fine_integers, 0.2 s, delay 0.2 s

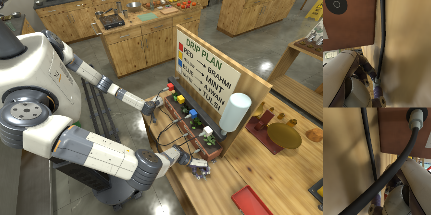R 593 -404 3, 7 -76 -64, 100 9 0, 3, tips 17 33 106, 18 58 107, 7 44 69, -10 40 61, -21 40 55. L 520 213 3, -8 76 -64, -100 -10 0, 2, tips 18 -34 106, 18 -58 107, 7 -43 68, -10 -40 61, -21 -40 55. Base. Camera 342 -554 885, 18 61 -77, 94 -34 -5
59287,-40397,267,16112,17690,-7493,278,1704,3324,10638,1841,5801,10743,674,4403,6864,-950,4035,6082,-2055,3985,5516,51972,21336,276,-17991,16291,8397,230,1752,-3366,10605,1833,-5843,10725,664,-4349,6820,-965,-3995,6057,-2058,-3959,5470,0,0,0

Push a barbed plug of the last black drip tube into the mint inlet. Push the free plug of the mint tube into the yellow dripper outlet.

59276,-40398,266,16112,17688,-7489,56,1814,3936,10329,1934,5216,10443,677,4407,6370,-998,4083,5747,-2079,4040,5195,52014,21318,262,-17986,16299,8409,102,1756,-3362,10561,1833,-5795,10683,666,-4352,6782,-958,-3981,6022,-2098,-3932,5466,0,2,3
